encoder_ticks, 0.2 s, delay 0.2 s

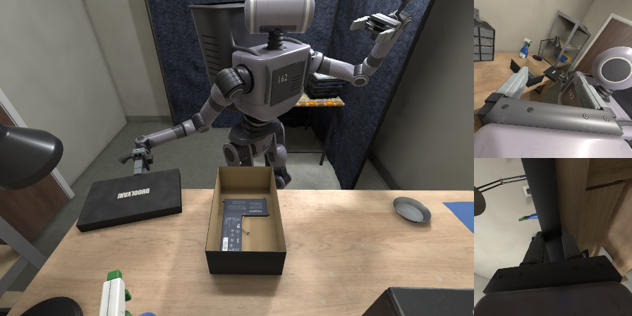R joints -39 2 100 73 -57 77 -4, -55 -653 22, 86 -49 -10, -9 5 -99, 35. L joints 68 36 -17 104 -49 74 -8, 360 118 474, -15 -99 -7, -96 13 26, 94. Torso joints 413. Camera 686 -796 599, -59 53 -61, 68 73 -3
1604,2072,3189,2881,1402,2925,2000,35,2824,2462,1849,3236,1488,2895,1962,94,413

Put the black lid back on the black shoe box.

1597,2068,3191,2899,1405,2919,2015,30,2823,2462,1850,3236,1489,2895,1962,94,413
